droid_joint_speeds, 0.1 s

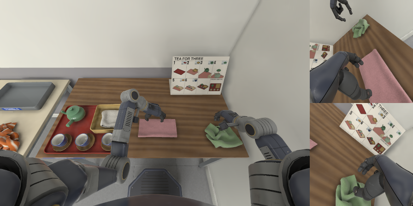R joints -69 -52 73 114 43 -55 10, 385 -356 172, 0 0 -100, 100 0 0, 40, tips 14 19 124, 24 74 125, 6 74 126, -10 41 66, -22 39 59. L joints -32 22 24 83 28 -96 -76, 432 0 133, 1 0 -100, -1 100 0, 70, tips 15 -5 124, 24 -89 125, 6 -89 125, -10 -41 66, -22 -39 59. Torso joints 714. Base. Head 0 54. Camera 105 -2 765, 58 0 -81, 0 -100 0

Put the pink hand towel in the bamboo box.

[0.00, 0.00, 0.00, 0.00, 0.00, 0.00, 0.00, 0.58, 0.000, 0.000, 0.000, 0.000, 0.000, 0.000, 0.000, 0.000, 0.000, 0.000, 0.000, 0.000, 0.000, 0.000, 0.000, -0.01, -0.01, 0.00, -0.04, 0.00, 0.06, -0.02, 0.27, 0.000, 0.000, 0.000, 0.000, 0.000, 0.000, 0.000, 0.000, 0.000, 0.000, 0.000, 0.000, 0.000, 0.000, 0.000, 0.000, 0.000, 0.000, 0.00, 0.00, 0.00]
